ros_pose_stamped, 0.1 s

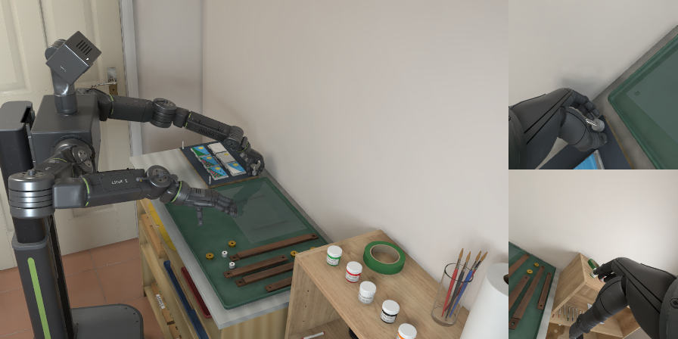R 462 -390 1157, 42 -4 -91, 90 -8 42, 81, tips 13 -10 103, 18 89 104, 3 90 105, -11 90 102, -24 88 86. L 715 282 866, 0 0 -100, -96 -27 0, 28, tips 12 -18 104, 20 -58 105, 5 -59 105, -9 -35 49, -19 -33 46. Base. Camera 296 -1507 2000, 19 83 -52, 98 -19 6
right_pose: {position: {x: 0.4623, y: -0.3903, z: 1.1566}, orientation: {x: 0.720, y: 0.660, z: 0.145, w: 0.158}}
right_gripper: {position: 0.0806}
right_thumb: {thumb_x: 0.0125, thumb_y: -0.0104, thumb_z: 0.1033}
right_index: {index_x: 0.0177, index_y: 0.0891, index_z: 0.1042}
right_middle: {middle_x: 0.0033, middle_y: 0.0897, middle_z: 0.1053}
right_ring: {ring_x: -0.0105, ring_y: 0.0900, ring_z: 0.1022}
right_little: {little_x: -0.0237, little_y: 0.0879, little_z: 0.0857}
left_pose: {position: {x: 0.7151, y: 0.2816, z: 0.8663}, orientation: {x: -0.797, y: 0.604, z: 0.003, w: 0.001}}
left_gripper: {position: 0.0281}
left_thumb: {thumb_x: 0.0120, thumb_y: -0.0178, thumb_z: 0.1045}
left_index: {index_x: 0.0197, index_y: -0.0581, index_z: 0.1050}
left_middle: {middle_x: 0.0047, middle_y: -0.0588, middle_z: 0.1054}
left_ring: {ring_x: -0.0088, ring_y: -0.0350, ring_z: 0.0493}
left_little: {little_x: -0.0185, little_y: -0.0334, little_z: 0.0457}
base: {forward: 0.0000, left: 0.0000, turn_left: 0.000}

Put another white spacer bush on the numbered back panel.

right_pose: {position: {x: 0.4624, y: -0.3900, z: 1.1566}, orientation: {x: 0.720, y: 0.660, z: 0.145, w: 0.158}}
right_thumb: {thumb_x: 0.0125, thumb_y: -0.0103, thumb_z: 0.1033}
right_index: {index_x: 0.0178, index_y: 0.0890, index_z: 0.1043}
right_middle: {middle_x: 0.0033, middle_y: 0.0896, middle_z: 0.1053}
right_ring: {ring_x: -0.0106, ring_y: 0.0899, ring_z: 0.1022}
right_little: {little_x: -0.0237, little_y: 0.0878, little_z: 0.0858}
left_pose: {position: {x: 0.7148, y: 0.2817, z: 0.8674}, orientation: {x: -0.797, y: 0.604, z: 0.003, w: 0.001}}
left_gripper: {position: 0.0291}
left_thumb: {thumb_x: 0.0126, thumb_y: -0.0186, thumb_z: 0.1045}
left_index: {index_x: 0.0197, index_y: -0.0591, index_z: 0.1050}
left_middle: {middle_x: 0.0047, middle_y: -0.0600, middle_z: 0.1054}
left_ring: {ring_x: -0.0088, ring_y: -0.0338, ring_z: 0.0532}
left_little: {little_x: -0.0180, little_y: -0.0330, little_z: 0.0471}
base: {forward: -0.0001, left: -0.0001, turn_left: 0.000}
